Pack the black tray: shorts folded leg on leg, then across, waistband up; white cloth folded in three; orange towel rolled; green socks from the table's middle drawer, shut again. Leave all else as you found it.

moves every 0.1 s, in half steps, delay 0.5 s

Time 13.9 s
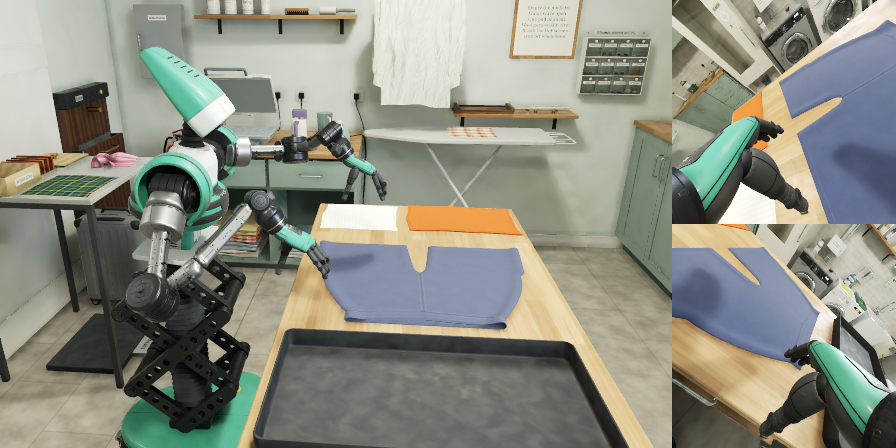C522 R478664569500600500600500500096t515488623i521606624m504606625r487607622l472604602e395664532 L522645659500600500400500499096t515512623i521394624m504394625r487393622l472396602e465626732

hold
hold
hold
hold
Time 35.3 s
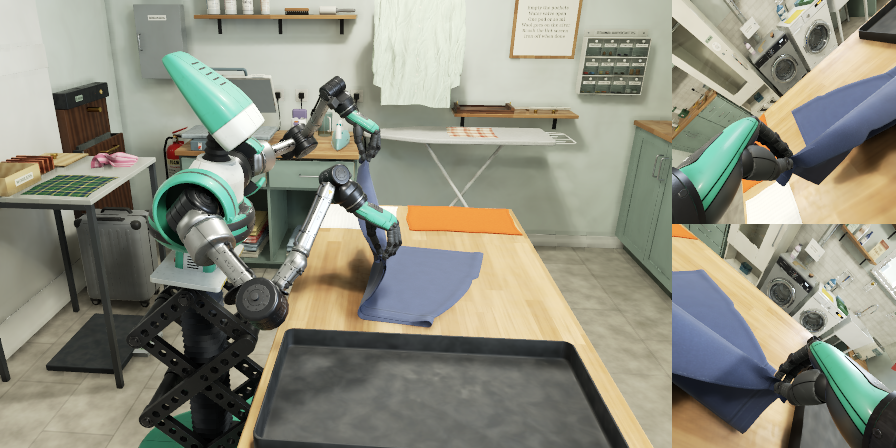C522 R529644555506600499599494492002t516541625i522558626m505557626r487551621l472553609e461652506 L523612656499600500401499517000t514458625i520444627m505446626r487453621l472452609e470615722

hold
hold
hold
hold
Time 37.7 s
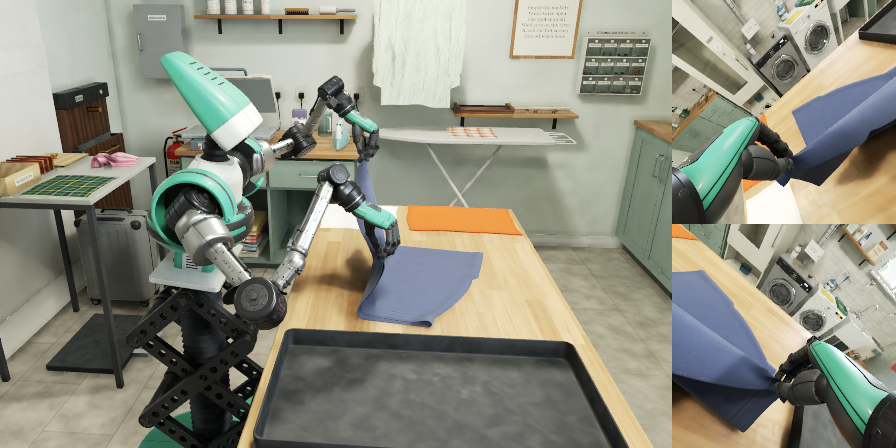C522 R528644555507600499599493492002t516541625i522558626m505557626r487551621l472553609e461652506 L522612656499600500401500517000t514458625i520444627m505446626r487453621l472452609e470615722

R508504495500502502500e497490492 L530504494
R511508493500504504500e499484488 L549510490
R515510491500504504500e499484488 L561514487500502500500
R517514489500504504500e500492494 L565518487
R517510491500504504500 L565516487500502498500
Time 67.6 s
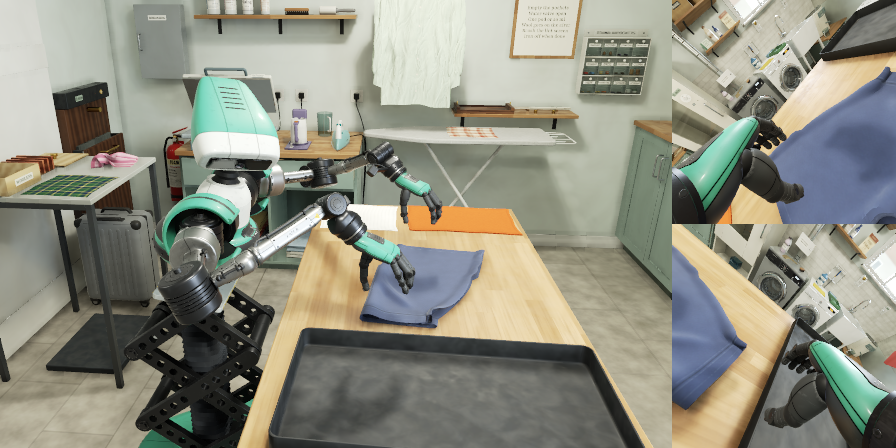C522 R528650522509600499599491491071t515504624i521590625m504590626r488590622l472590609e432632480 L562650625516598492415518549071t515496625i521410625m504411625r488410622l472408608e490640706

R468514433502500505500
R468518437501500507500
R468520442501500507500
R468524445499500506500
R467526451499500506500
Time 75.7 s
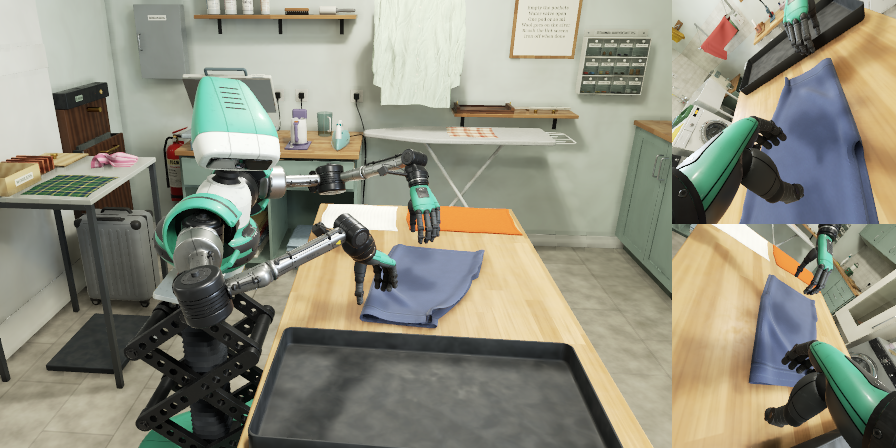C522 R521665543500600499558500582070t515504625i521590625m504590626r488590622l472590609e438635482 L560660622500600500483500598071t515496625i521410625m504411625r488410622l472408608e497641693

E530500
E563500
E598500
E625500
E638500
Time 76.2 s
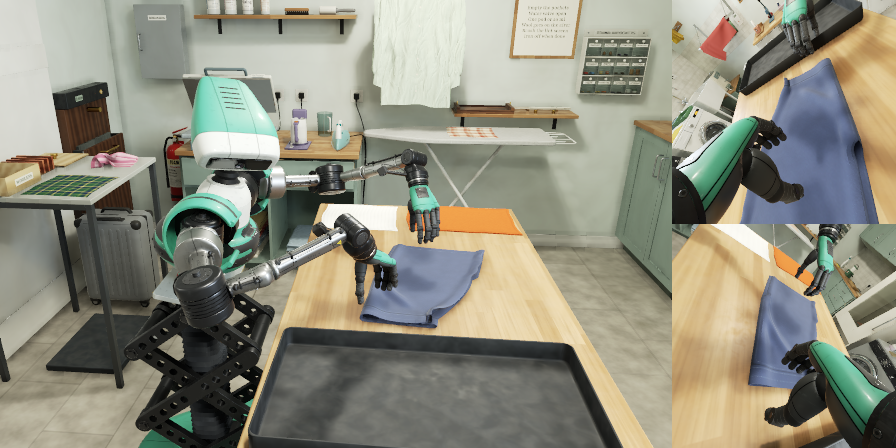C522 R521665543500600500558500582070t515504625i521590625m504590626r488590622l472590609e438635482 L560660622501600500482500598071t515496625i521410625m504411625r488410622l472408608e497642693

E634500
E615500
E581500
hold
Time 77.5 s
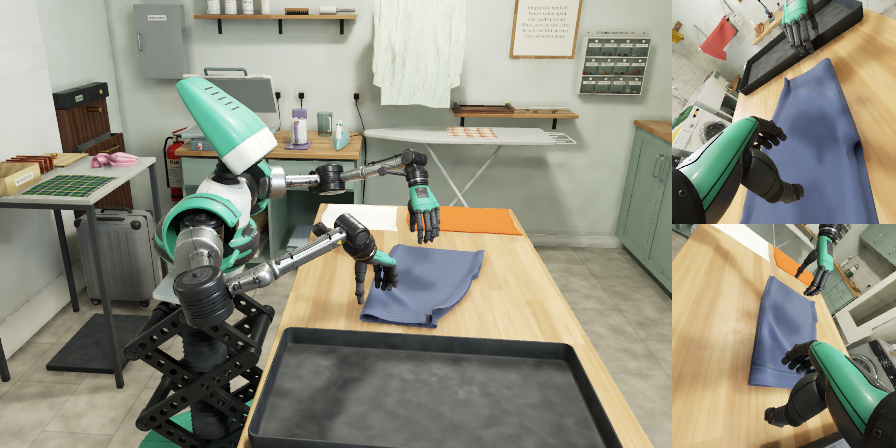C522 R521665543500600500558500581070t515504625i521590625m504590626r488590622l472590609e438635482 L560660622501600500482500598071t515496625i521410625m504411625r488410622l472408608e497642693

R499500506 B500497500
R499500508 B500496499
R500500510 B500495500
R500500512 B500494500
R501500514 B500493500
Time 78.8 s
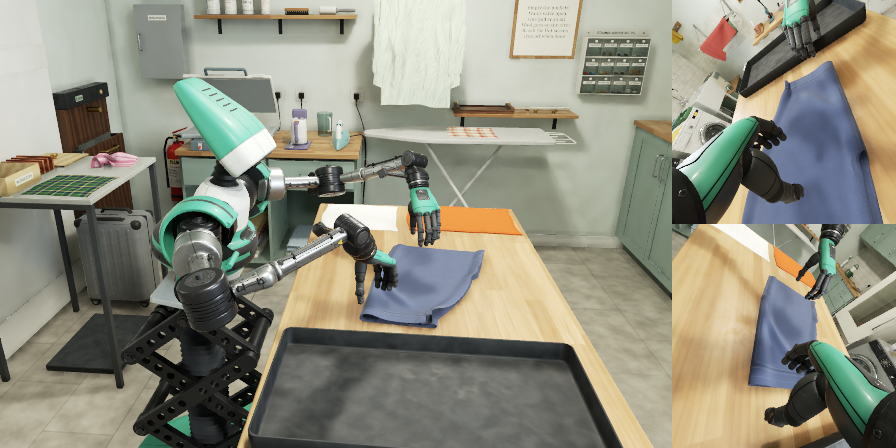C522 R521665543500600500558500581070t515504625i521590625m504590626r488590622l472590609e441634477 L560660616501600500482500598071t515496625i521410625m504411625r488410622l472408608e496642688

R501500528 B500486499
R503498530 B500485500
R501498530 B500485500
R502498532 B500484500
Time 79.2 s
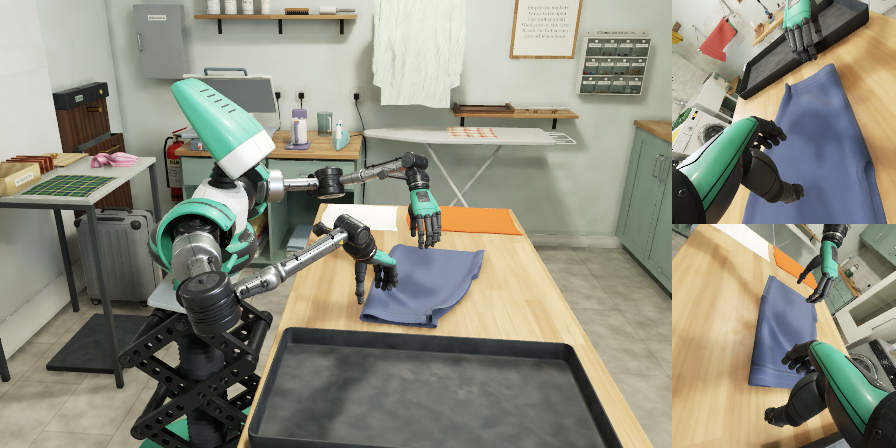C522 R521665543500600500558500581070t515504625i521590625m504590626r488590622l472590609e444634473 L559660612501600500482500598071t515496625i521410625m504411625r488410622l472408608e496642683

R502500532 B500484499
R502500534 B501483500
R502500534 B501483500
R503500536 B500482500
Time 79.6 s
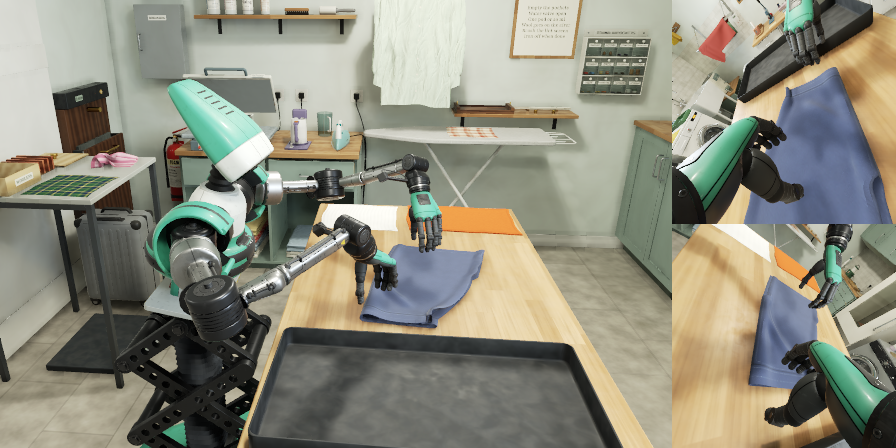C522 R521665543500600500557500582070t515504625i521590625m504590626r488590622l472590609e447634469 L559660606501600500482500598071t515496625i521410625m504411625r488410622l472408608e496642677

R503500536 B500482500
R501498536e523492512 B500481500
R503498536 B500482500
R505498536 B500482500
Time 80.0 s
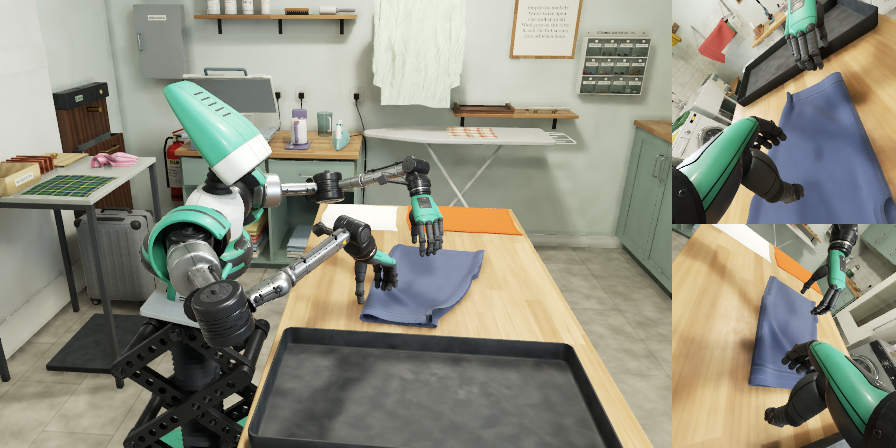C522 R521665543500600500558500582070t515504625i521590625m504590626r488590622l472590609e452634464 L559660599501600500482500598071t515496625i521410625m504411625r488410622l472408608e495642670

R503500538 B500482500
R503500538 B500481500
R503500536 B500481500
R501498536 B500481500
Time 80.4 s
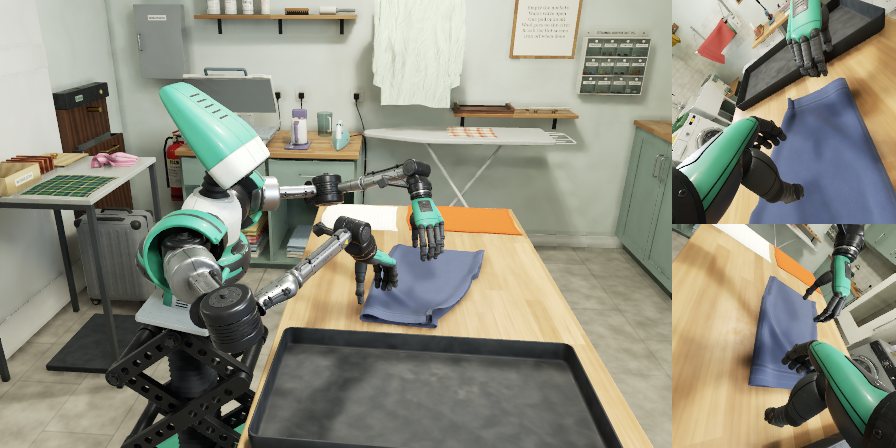C522 R521665543500600500558500582070t515504625i521590625m504590626r488590622l472590609e456633459 L558660591501600500482500598071t515496625i521410625m504411625r488410622l472408608e495641662

R501500536 B500481499
R501500536 B500482499
R503498536 B500482500
R503498536 B500482500
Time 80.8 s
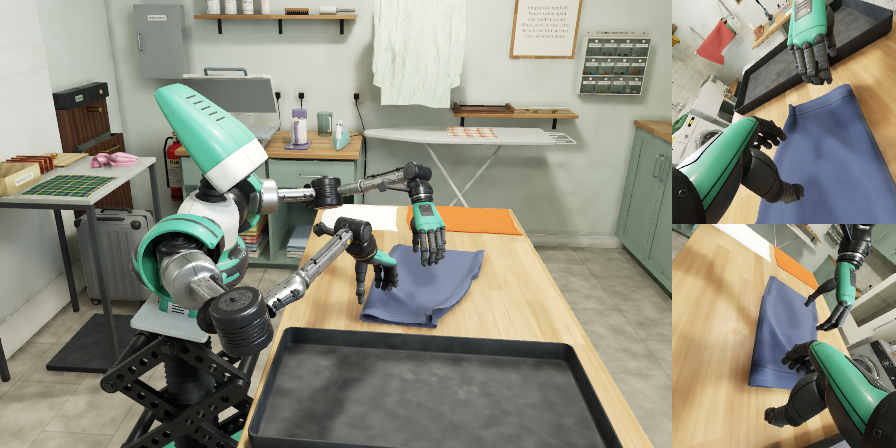C522 R521665543500600500558500582070t515504625i521590625m504590626r488590622l472590609e461633455 L557660584501600500482500598071t515496625i521410625m504411625r488410622l472408608e494641655

R503498536 B500483500
R502500532 B500484500
R502500532e520494521 B500484500
R502500534e518490519 B500483500
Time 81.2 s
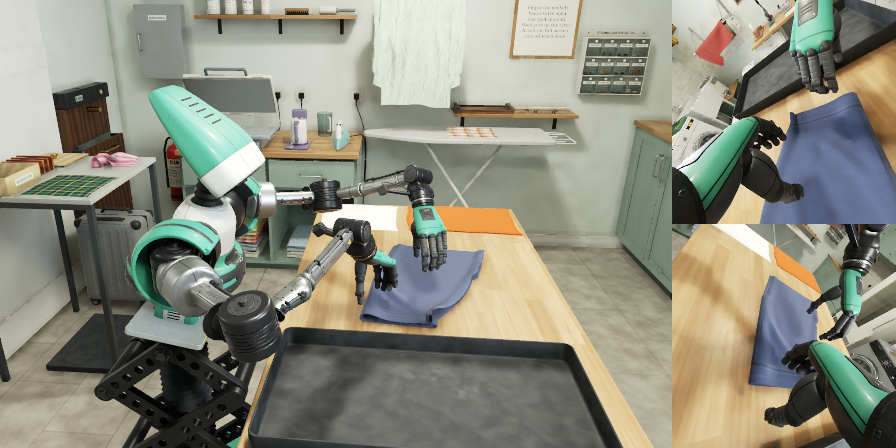C522 R521665543500600500558500582070t515504625i521590625m504590626r488590622l472590609e464633453 L557660577501600500483500598071t515496625i521410625m504411625r488410622l472408608e494641649

R502500530 B500484500
R501498528 B500485500
R501500528 B500486500
R501500528 B500487500
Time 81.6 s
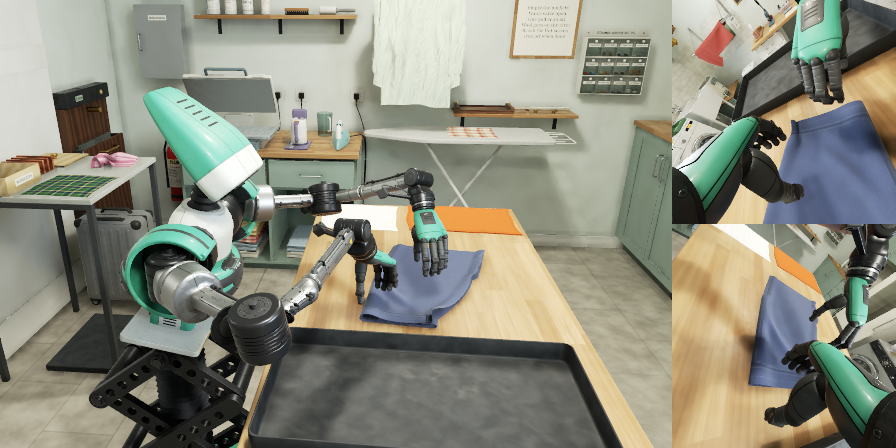C522 R521665543500600500558500582070t515504625i521590625m504590626r488590622l472590609e469632449 L556660569501600500483500598071t515496625i521410625m504411625r488410622l472408608e493641641

R501500526 B501487500
R502498524 B501488500
R502498522 B500488500
R502500520 B499490499
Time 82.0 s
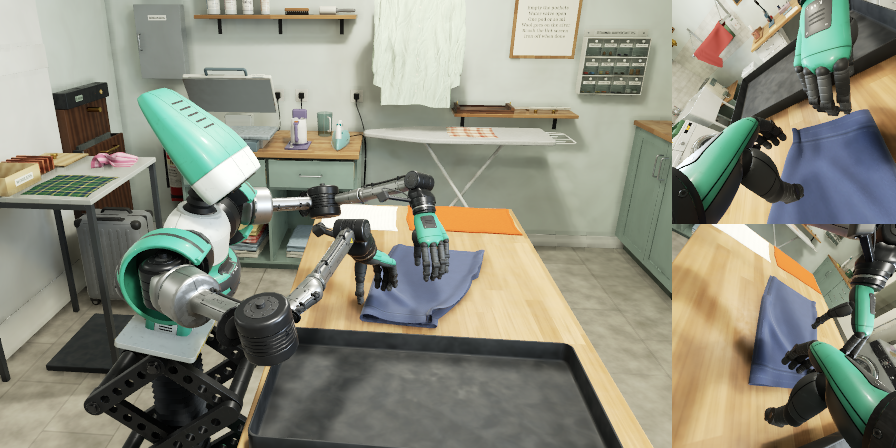C522 R521665543500600500558500582070t515504625i521590625m504590626r488590622l472590609e472631447 L556660563501600500483500598071t515496625i521410625m504411625r488410622l472408608e492641634

R500498520 B500490500
R499498518 B500492500
R501500516 B500492500
R502500512 B500493500
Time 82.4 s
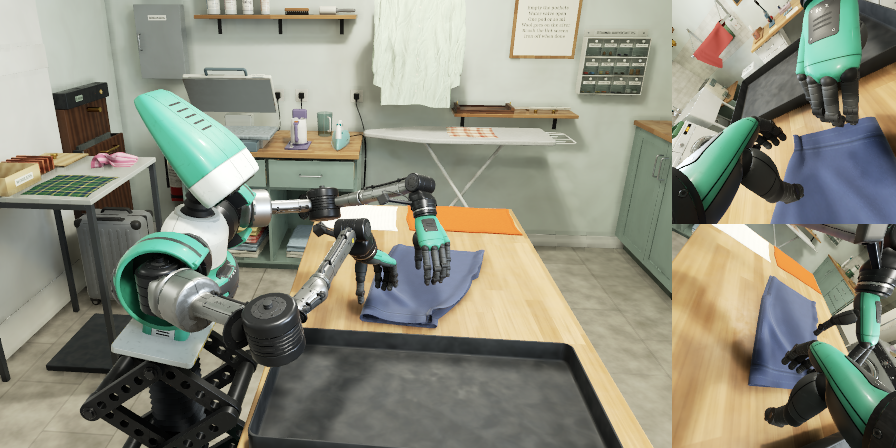C522 R521665543500600500558500582070t515504625i521590625m504590626r488590622l472590609e475631446 L556660558500600500483500598071t515496625i521410625m504411625r488410622l472408608e492641629

R500498512 B500494500
R500498510 B500495500
R499500508 B500496500
R499500506
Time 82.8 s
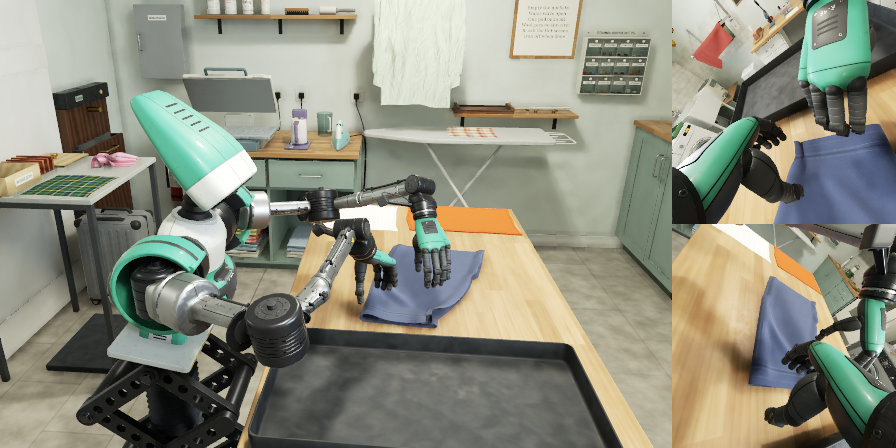C522 R521665543500600500558500582070t515504625i521590625m504590626r488590622l472590609e477631445 L555660554501600500483500598071t515496625i521410625m504411625r488410622l472408608e492641626

B500499500
hold
hold
hold
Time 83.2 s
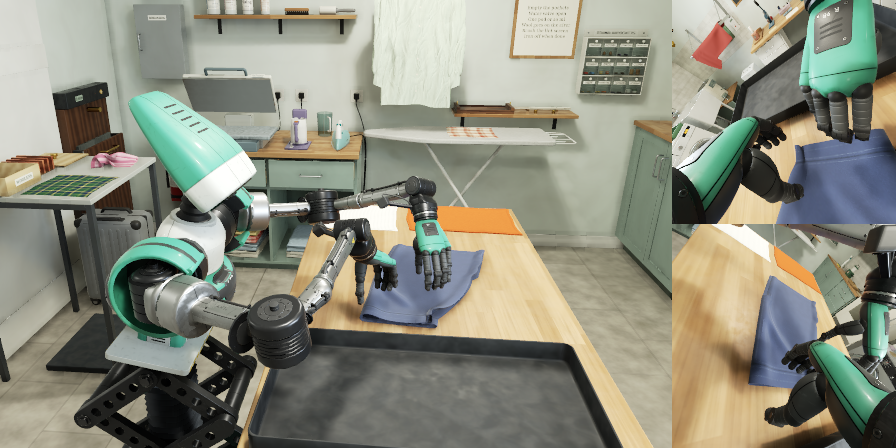C522 R521665543500600500558500582070t515504625i521590625m504590626r488590622l472590609e478631445 L555660552501600500483500598071t515496625i521410625m504411625r488410622l472408608e492641624

R501502506500496500500t500503500i500495501m500496500r500496500l500498500 L497508493502502500500t500497500i500504500m500504500r500503500l500504501
R502508512500492500500 L495516487t500496500r500504500
R503516518500488500500t500503500i500496500 L494528479504504501500
R504522520500486500500t500505500i500498500 L493534475506506501500t500495500i500503500
R504526520500486500500t500501500i500500499l499504499 L491540473506508501500t500499500i500501500
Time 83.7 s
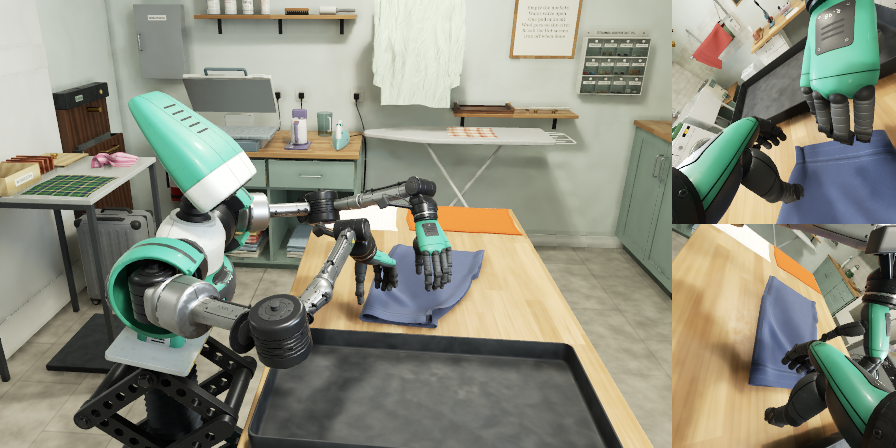C522 R521665543500600500558500582070t515504625i521590625m504590626r488590622l472590609e478631445 L555660552501600500483500598071t515496625i521410625m504411625r488410622l472408608e492641623

R503528518500486500500t500503500i500498500m500498500l499503499 L492540477506506501500t500496500i500503500m500502500
R503530514500484500500t500499500i500501500m500499500l499504499 L493542483506506501500t500501500i500499500m500501500
R502532512500484500500 L494542487506506501500i500499500
R500536510500488500500l500502499 L494542491504504501500m500499500
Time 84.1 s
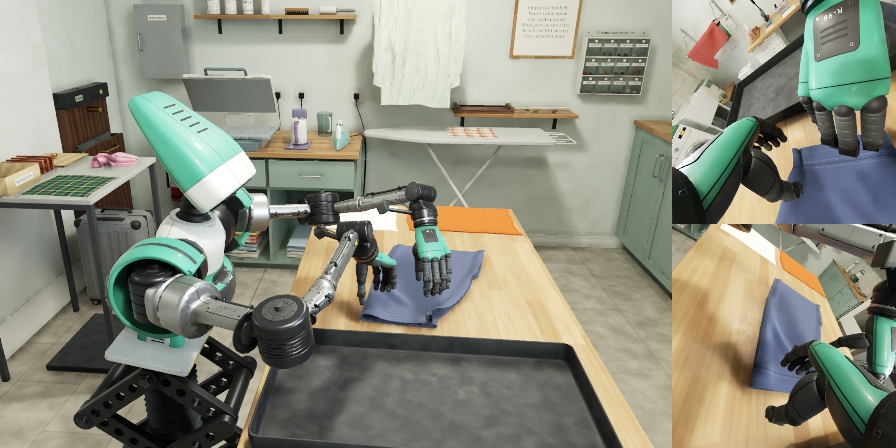C522 R521668546500600500551500586062t515508625i521585626m504586626r488586622l473585610e479633447 L554665549500600503485497599062t515492625i521415625m504414625r488414622l472412609e492643621

R501538506500494500500l500502499 L495540495502502502500
R501534504l500501499 L496534499
R498524502l500500499 L496524499
R498512502l500499500 L498512500
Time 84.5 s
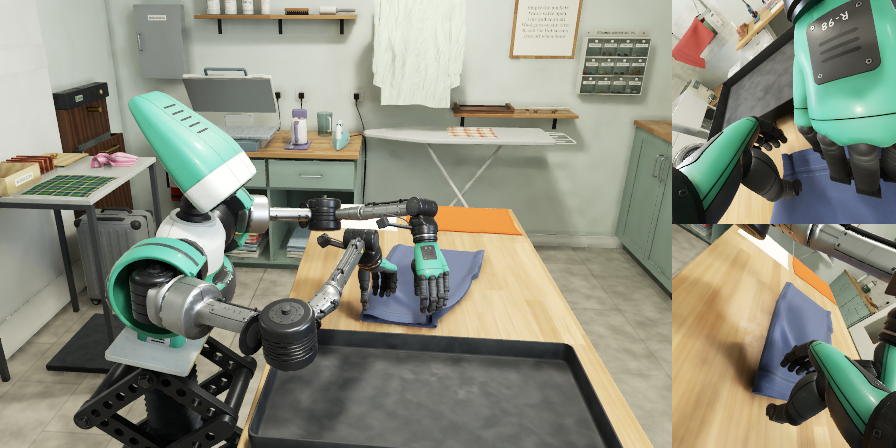C522 R522674549500600500542500591061t515509625i521585626m504585626r488586622l472588610e481636450 L552674545500600507490493599060t515491625i521415625m504415625r488414622l472412609e493646618

hold
R500500500500498500500
hold
hold
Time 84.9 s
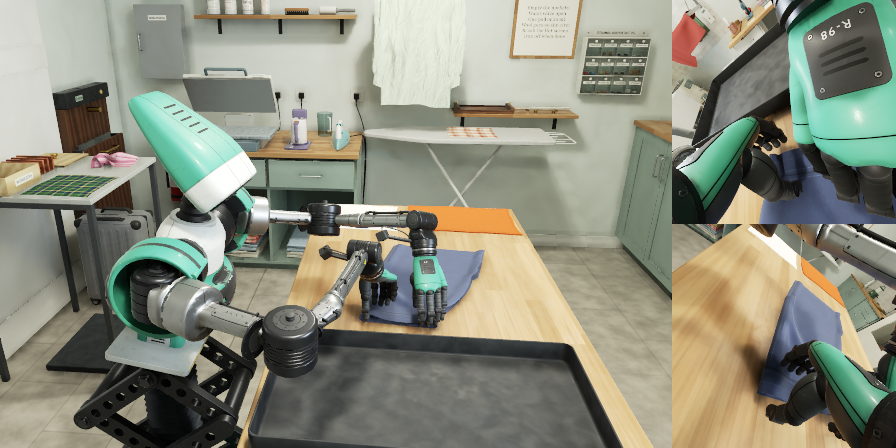C522 R522681550500600500539500592061t515509625i521585626m504585626r488586622l472588609e481640451 L552681544499600508491492599062t515491625i521415625m504415625r488414622l472412609e492649618

hold
hold
hold
L498500500
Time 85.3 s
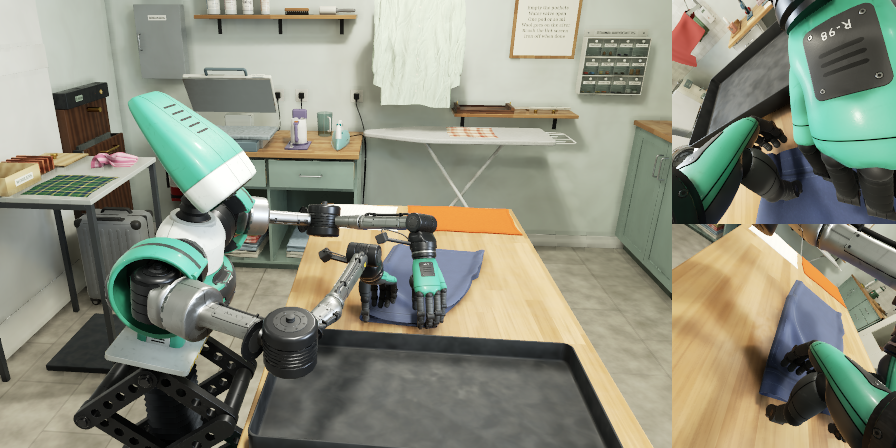C522 R522682550500600500539500592061t515509625i521585626m504585626r488586622l472588609e481640451 L552682544499600508491492599062t515491625i521415625m504415625r488414622l472412609e492649618

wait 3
R500506498 L500504500
R500510500 L500510500
R498514500 L500514500
R498512500 L500512500
R500510500m500501500e500496498 L498508502
R500506500
hold
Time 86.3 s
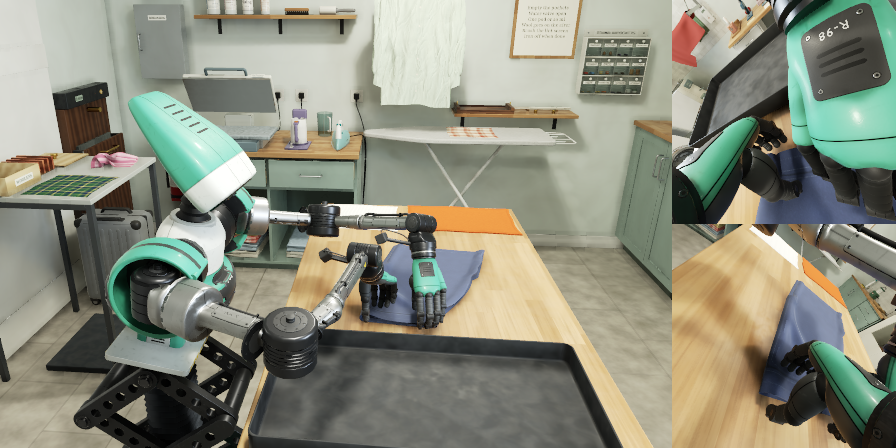C522 R522682550500600500539500592062t515509625i521585626m504585626r488586622l472588609e481641451 L551682544499600508491492599062t515491625i521415625m504415625r488414622l472412609e492650618

hold
R500506498502500500500t500501500i500497500m500498500r500497500l500496500 L500504500506500501500t500498500i500503500m500503500r500502500l500502500
R500506498506500497500t500504500i500495500m500495500r500495500l500494500 L500504500508500501500t500496500i500505500m500505500r500505500l500505500
Rr500495500l500494500 L500504500508500501500
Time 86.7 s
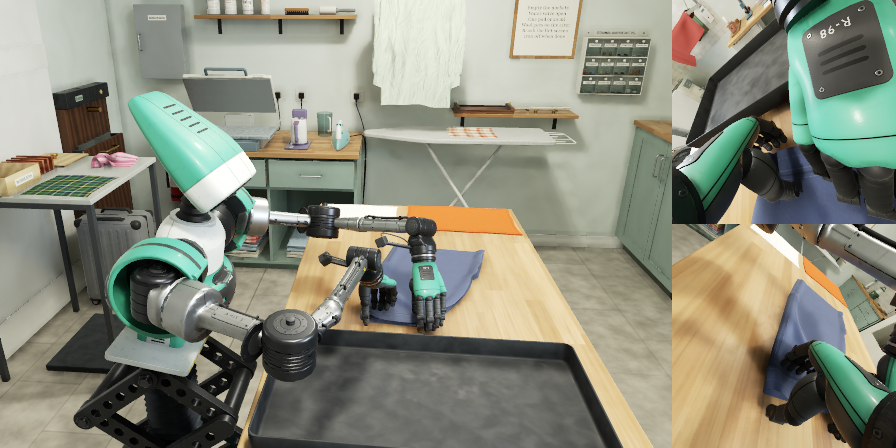C522 R522684550500600500539499592061t515509625i521585625m504584625r488586622l472588609e481640451 L551684544499600508491492599062t515491625i521415625m504415625r488414622l472412609e492650619

R500504498t500504500i500495500m500495501r500495500l500494500 Lt500496500i500505500m500505500r500505500l500504500
Rt500504500i500495500m500495500r500495500l500494500 Lt500496500i500505500m500505500r500505500l500504500
Ri500495500m500495500r500495500l500494500 Li500505500m500505500r500505500l500504500
Rt500504500i500495500m500495500r500495500l500494500 Lt500496500i500505500m500505500r500505500l500504500
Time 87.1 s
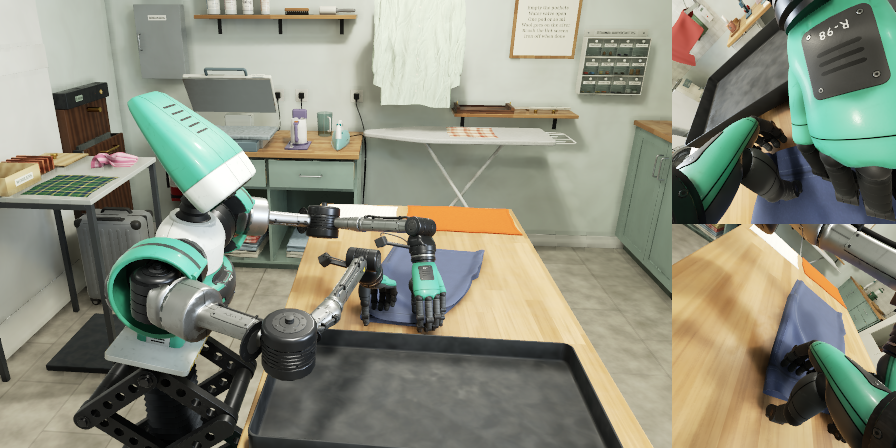C522 R522684550501600502539498592060t515509625i521584625m504584625r488584622l472585609e481641450 L551684544499600510491490599060t515491625i521415625m504416625r488415622l472414609e492650618

Rt500504500i500495500m500495500r500495500l500494500 Lt499496500i500505500m500505500r500506499l500504500
Rt500504500i500495500m500495500r500495500l500495500 Lt499496500i500505500m500505500r500506499l500504500
Rt500505500i500494500m500495500r500495500l500495500 Lt500496500i500505500m500505500r500506500l500504500
Rt500505500i500494500m500495500r500495500l500495500 Lt500495500i500505500m500505500l500505500
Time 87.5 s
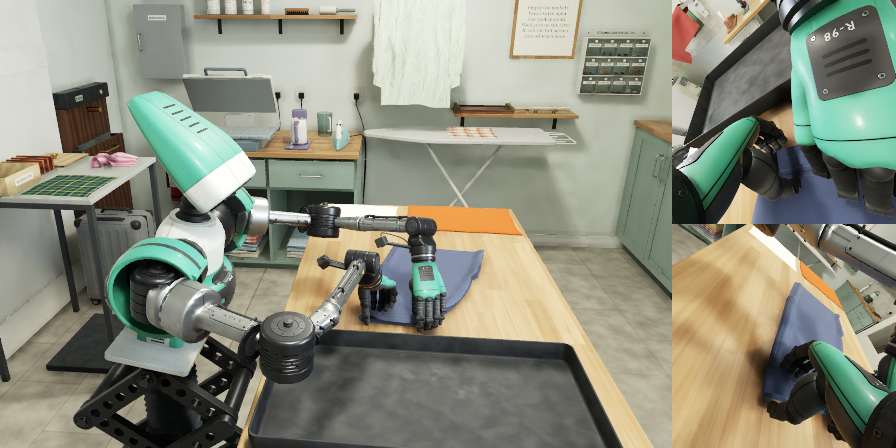C522 R522684550502600504538496592050t515514625i521580626m504580625r488577622l472576609e480641449 L551684544499599511491489599050t516486625i521417625m504423625r488422622l472421609e493650617

Rt500505500i500494500m500495500r500495500l500495500 Lt500495500i500505500m500505500r500505500l500505500
Rt500505500i500493500m500495500r500495500l500495500 Lt500495500i500505500m500505500r500505500l501505500
Rt500506500i500493500m500495500r500495500l500495500 Lt500494500i500505500m500505500r500505500l501506500
Rt500506500i500492500m500494500r500495500l500495500 Lt500494500i500505500m500505500r500505500l500505500
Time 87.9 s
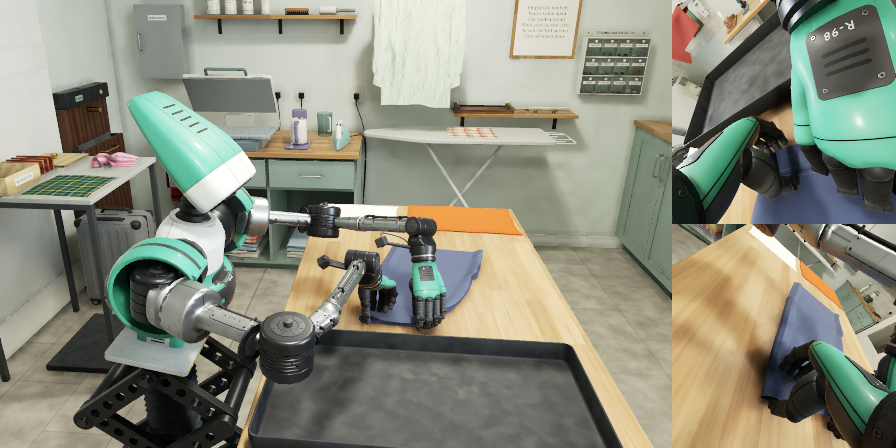C522 R522684550502600504538496592042t515519625i521576626m504576625r488571622l472569609e480641449 L551684544499599511491489599042t515481625i521420625m504429625r488429621l472425609e493650617

Rt500506500i500491499m500494500r500495500l500495500 Lt500494500i500505500m500506500r500506500l500505500
Rt500506500i500490499m500494500r500495500l500495500 Lt500494499i500505500m500506499r500506500l500506500
Rt500506500i500490499m500494500r500495500l501495500 Lt499494499i500505500m500506499r500506500l500506500
Rt500507499i500496499m500494499r500494500l501495500 Lt499494499i500505500m500506499r500506500l500506500
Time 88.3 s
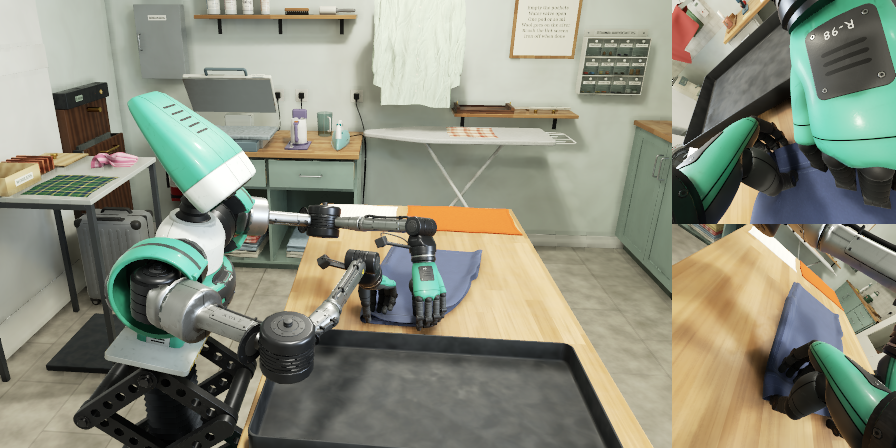C522 R522684550502600504539496592033t515524625i521572626m504573626r488566622l472564609e480641449 L551684544499599512491488599033t515477625i521423625m504434625r488434622l472431609e493650617

Rt500506499i500498499m500494499r500494500l500495500 Lt499495500i500505500m500506500r500506500l500506500
Rt500506499m501494499r500494500l500495500 Lt499495500i500505500m500506500r500506499l500506500
Rr500494500l500495500 Lt499494500i500505500m500507499r500506499l500506500
Rt500504500m500494500r500494499 Lt499492499i500505500m500508498r500506500l500506500
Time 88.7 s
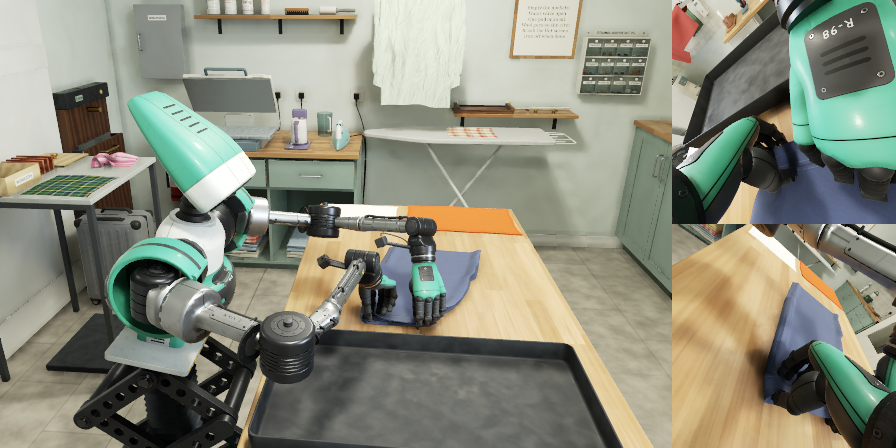C522 R522684550502600504539496592019t515532625i521565626m504566626r488559622l472557609e480641449 L551684544499599512491488599022t516471625i521428625m504440626r488441622l472439610e493650617

Rt500504500r500495499 Lt499497499i500505500m500504498r500505500
Rt500505500m500499500 Li500505500
Rt500506500 Li500505500
Rt500506500 Li500505500
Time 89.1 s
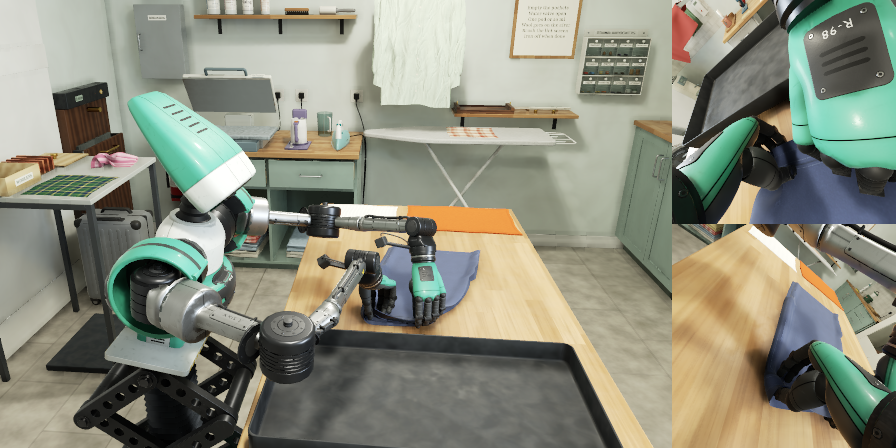C522 R522684550502600504539496592011t515537624i521565626m504562625r487552622l472551609e480641449 L551684544499599512491488599015t516469626i521434625m504443627r488448622l472447610e493649617

Rt501506500 Li500506500
Rt502508497i500495499m500496499r500508500l500507500 Li500507499
Rt503521491i500486496m500491497r500506500 Li500508499
Rt504531484i499480493m501488495 Li500508499
